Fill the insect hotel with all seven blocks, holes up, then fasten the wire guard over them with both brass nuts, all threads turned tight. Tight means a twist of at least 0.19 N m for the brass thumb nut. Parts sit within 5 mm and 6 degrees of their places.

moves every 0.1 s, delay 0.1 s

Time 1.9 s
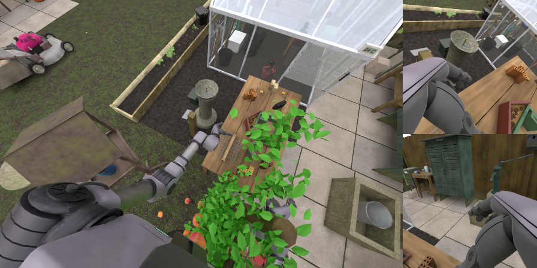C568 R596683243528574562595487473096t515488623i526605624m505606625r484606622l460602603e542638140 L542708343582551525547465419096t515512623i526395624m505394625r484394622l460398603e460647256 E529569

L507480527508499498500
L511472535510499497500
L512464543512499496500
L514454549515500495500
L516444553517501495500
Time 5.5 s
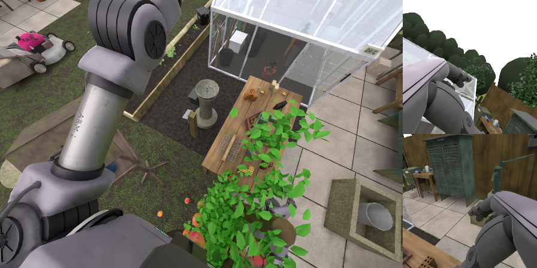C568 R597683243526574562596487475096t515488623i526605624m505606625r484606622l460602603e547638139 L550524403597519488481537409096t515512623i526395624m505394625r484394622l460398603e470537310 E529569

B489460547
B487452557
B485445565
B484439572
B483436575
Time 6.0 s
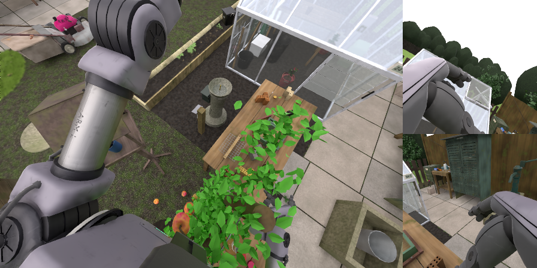C569 R600686241527574562596487475096t515488623i526605624m505606625r484606622l460602603e548641137 L554527401597519488481537409096t515512623i526395624m505394625r484394622l460398603e474540309 E529569

B483434578
B483432581
L501501499 B483434579
B484436576
B484440571
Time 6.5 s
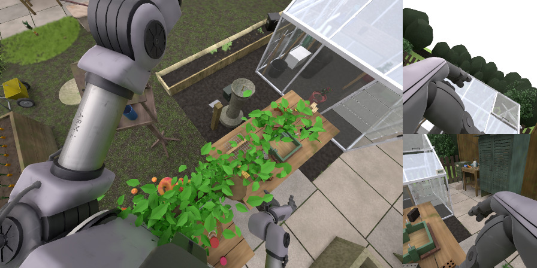C568 R602688240524574563597486479096t515488623i526605624m505606625r484606622l460602603e558643134 L548529398598519492486537408096t515512623i526395624m505394625r484394622l460398603e472541300 E529569

B485445566
B486450560
B489458550
B491468539
B493477529
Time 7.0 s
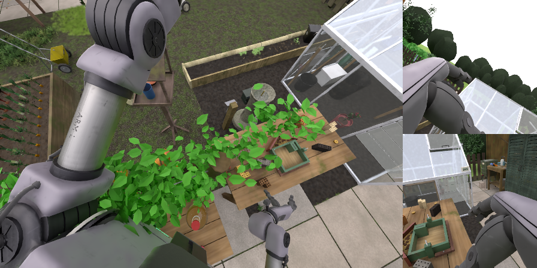C569 R598686243526574562596486476096t515488623i526605624m505606625r484606622l460602603e548641139 L551527402597519488482537409096t515512623i526395624m505394625r484394622l460398603e471539309 E529569

B495486518
hold
B500496500
B502492499
B503485501
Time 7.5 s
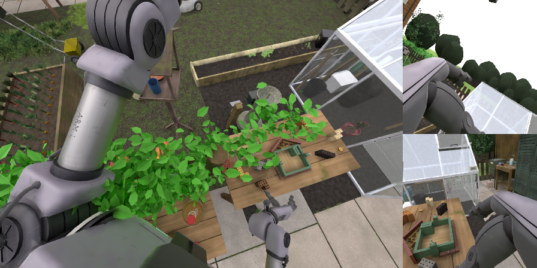C569 R591686241528574562595487473096t515488623i526605624m505606625r484606622l460602603e538640137 L548527401597519486479537409096t515512623i526395624m505394625r484394622l460398603e467539311 E529569

B504478502
B504472502
B505466502
B506462502
B507457503
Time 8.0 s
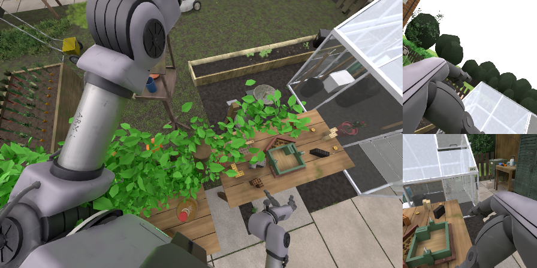C569 R600684240528574562595487473096t515488623i526605624m505606625r484606622l460602603e548639137 L556525401597519486479537409096t515512623i526395624m505394625r484394622l460398603e477537310 E529569

B508453503
B509448503
B509444503
B510439504
B511435504
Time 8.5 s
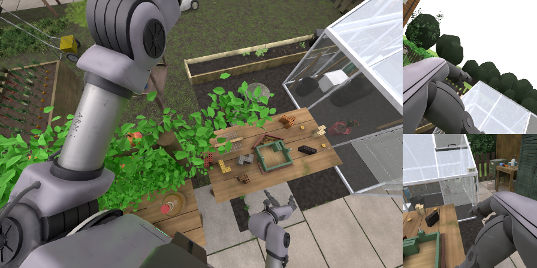C569 R600682238527574562596487474096t515488623i526605624m505606625r484606622l460602603e550637133 L556523398597519486480537409096t515512623i526395624m505394625r484394622l460398603e478535306 E529569

B511434504
B511431504
B511430504
B512428504
B513425504
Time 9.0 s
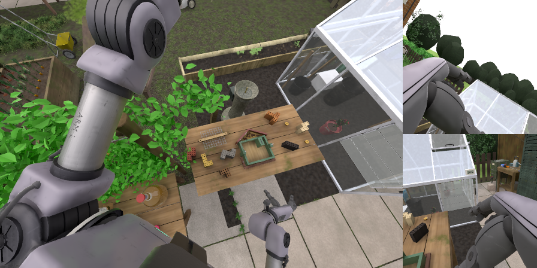C569 R601684235528574561595487472096t515488623i526605624m505606625r484606622l460602603e550639132 L561525396597519484478537410096t515512623i526395624m505394625r484394622l460398603e481537306 E529569

B513426505
B512425505
B512425505
B512426504
B513426504
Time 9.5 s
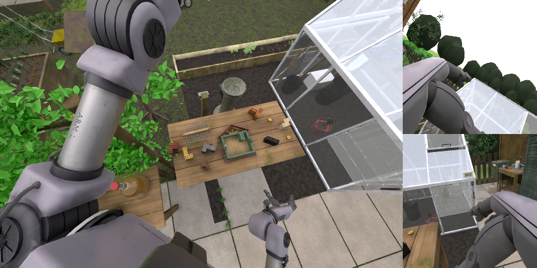C568 R602681235527574562596487474096t515488623i526605624m505606625r484606622l460602603e553636131 L558522396597519487480537409096t515512623i526395624m505394625r484394622l460398603e480534304 E529569

B512429504
B511431504
B511434504
B511435504
B510440504
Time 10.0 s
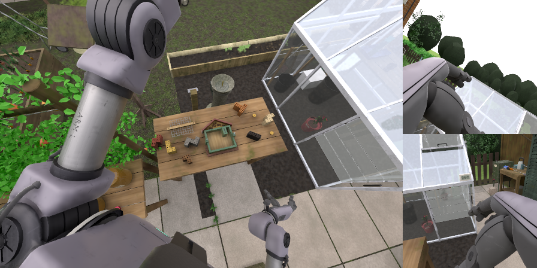C569 R602682239527574562596486474096t515488623i526605624m505606625r484606622l460602603e552637135 L558523399597519486480537409096t515512623i526395624m505394625r484394622l460398603e480535307 E529569

B509444504
B509448503
B508452503
B507456502
B506462502
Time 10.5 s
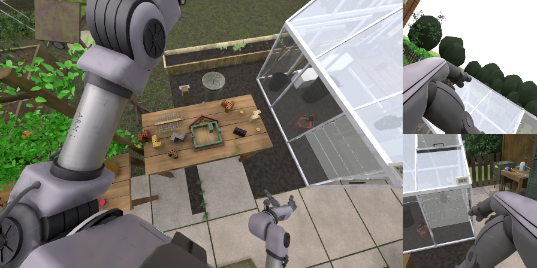C569 R602684238528574562595487473096t515488623i526605624m505606625r484606622l460602603e550639135 L559525399597519486479537409096t515512623i526395624m505394625r484394622l460398603e479538308 E529569

B505467502
B505473502
B504479501
B503484501
B501490501
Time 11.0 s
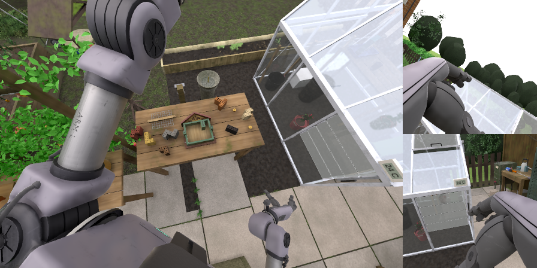C569 R597684236529574561595487472096t515488623i526605624m505606625r484606622l460602603e542639134 L556525397597519484478537410096t515512623i526395624m505394625r484394622l460398603e473537308 E529569

hold
hold
hold
hold
hold
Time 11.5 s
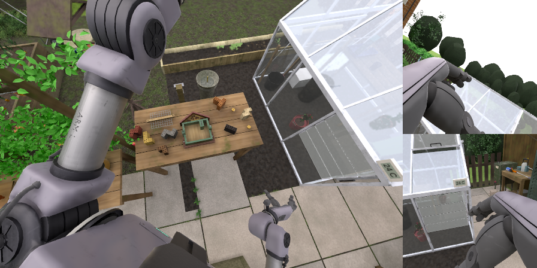C569 R595683238528574562595487473096t515488623i526605624m505606625r484606622l460602603e541638135 L552524398597519486479537409096t515512623i526395624m505394625r484394622l460398603e470536309 E529569

R500502500 L500502500
R500507500e500507500 L500507500e500507500
R500515500e501515500 L500515500e500516500
R500522500e500521500 L500523500e500520500
R500526500e497522501 L500526500e499518499
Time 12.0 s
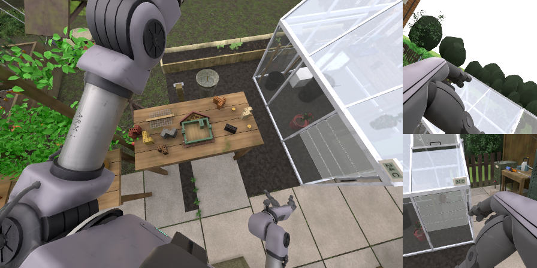C569 R593686237528574562595487473096t515488623i526605624m505606625r484606622l460602603e538640135 L550527398597519485479537409096t515512623i526395624m505394625r484394622l460398603e468538308 E529569

R500525500e498522501 L500524500e499519500
R500520500e500521500 L500520500e500520500
R500520500e500521500 L500520500e500520500
R500520500e500520500 L500520500e500520500
R500521500e500520500 L500520500e500519500
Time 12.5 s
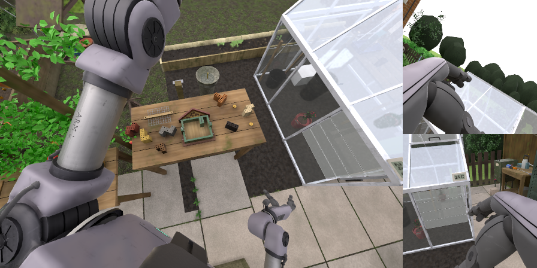C569 R596689243528574562595487473096t515488623i526605624m505606625r484606622l460602603e541643141 L554530404597519485479537409096t515512623i526395624m505394625r484394622l460398603e471540314 E529569

R500519500e500520500 L500520500e500519500
R500519500e500520499 L500519500e500519500
R500517500e502519499 L500517500e500520500
R500512500e504518498 L500512500e501522500
Le501513500
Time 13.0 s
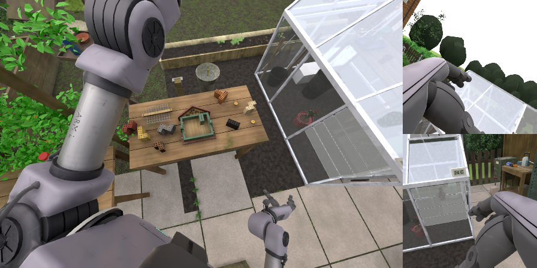C570 R594687240528574562595487473096t515488623i526605624m505606625r484606622l460602603e540642137 L551528401597519486480537409096t515512623i526395624m505394625r484394622l460398603e469540311 E529569

hold
L500499500
hold
hold
hold
L498502502
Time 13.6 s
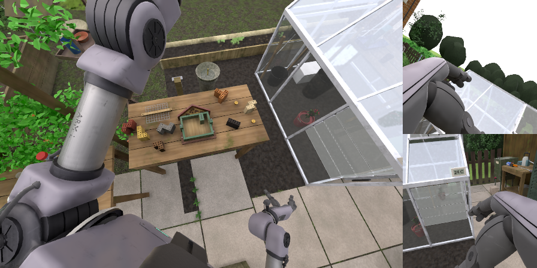C569 R597687243528574562595487473096t515488623i526605624m505606625r484606622l460602603e543642140 L555528403597519485479537409096t515512623i526395624m505394625r484394622l460398603e473540314 E529569

L495504505
L490508509501499499500
L484512513
L478516517501499499500
L473521519502498499500e489537515
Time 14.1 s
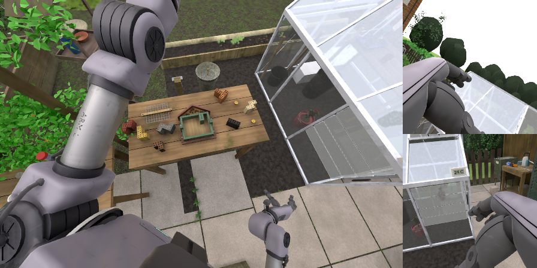C569 R597687243528574562595487473096t515488623i526605624m505606625r484606622l460602603e543642140 L549533409597519487480538410096t515512623i526395624m505394625r484394622l460398603e470548318 E529569

L469524518503498499500e487540514
L465528517503498500500e484545514
L460532515504498502500
L458534510504498503500
L456538505505499504500
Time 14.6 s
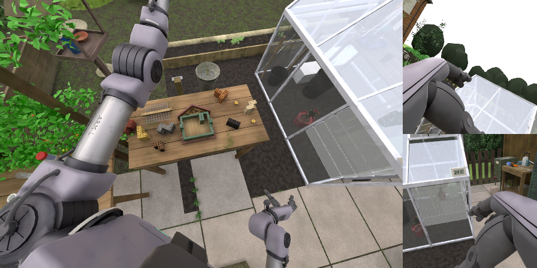C569 R594686239528574562595487473096t515488623i526605624m505606625r484606622l460602603e540641136 L525547413597521492483543411096t515512623i526395624m505394625r484394622l460398603e457571319 E529569

L456539498506500506500
L458539491506500508500
L462538483506501509500
L465538477506502510500
L470536472506503511500
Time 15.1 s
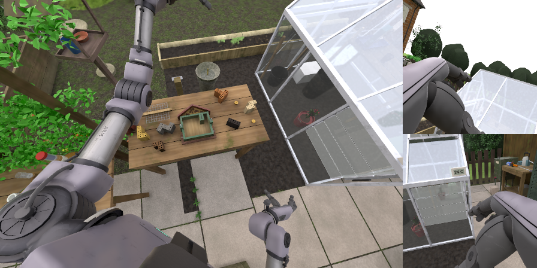C569 R594686239528574562595487473096t515488623i526605624m505606625r484606622l460602603e540641136 L503568407593536495476550417096t515512623i526395624m505394625r484394622l460398603e440598317 E529569

L474535467506504511500
L479532465506505511500
L483529464505506512500
L487526465504506511500
L491523468503506510500
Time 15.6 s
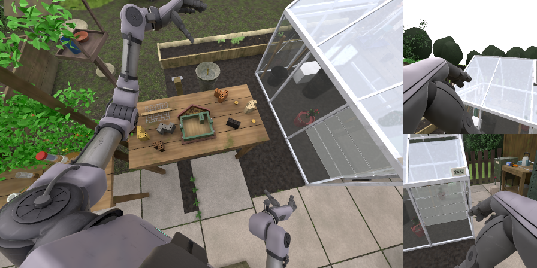C569 R594686239528574562595487473096t515488623i526605624m505606625r484606622l460602603e540641136 L492585389583556493459551424096t515512623i526395624m505394625r484394622l460398603e422615307 E529569

L493520471502505508500
L495515476502505507500
L496511482501504505500
L498506489500502503500
hold
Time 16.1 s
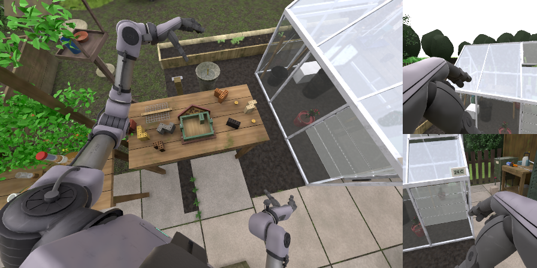C569 R594686239528574562595487473096t515488623i526605624m505606625r484606622l460602603e540641136 L490593378576565489449548429096t515512623i526395624m505394625r484394622l460398603e415619303 E529569

hold
hold
hold
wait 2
Lr501516501l501505502
Lr504544492l506528506
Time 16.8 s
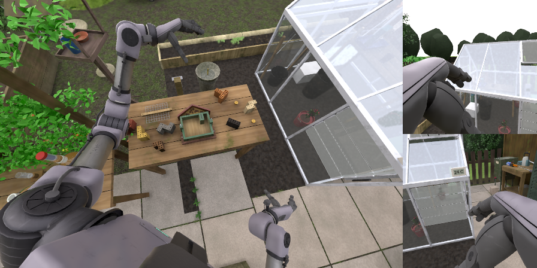C569 R594686239528574562595487473096t515488623i526605624m505606625r484606622l460602603e540641136 L489593377575565489448548429096t515512623i526395624m505394625r484398622l461399604e414619302 E529569

Lr505561465l512557490
Lr503546448l511557461
Ll506531454
Lr500504481l501507471
Lr500501493l499499489
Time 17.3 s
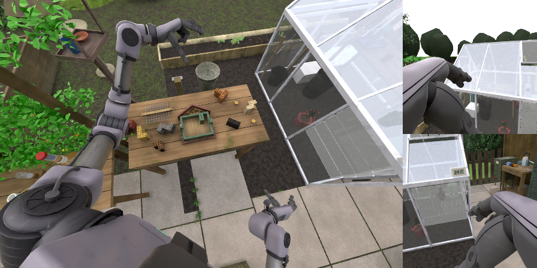C569 R594686239528574562595487473096t515488623i526605624m505606625r484606622l460602603e540641136 L489593377575565489449548429096t515512623i526395624m505394625r489460571l473463564e414619302 E529569

L500501500t500499500i500501500m500501500r500500495l500500495
L493508497501501502500t500496501i500504501m500505500r500499497
L484518494503502504500t500493501i499507501m500508500
L475528491504503506500t500491501i499509501m500510500
L470535489504503507500t500489500i499510500m500510500
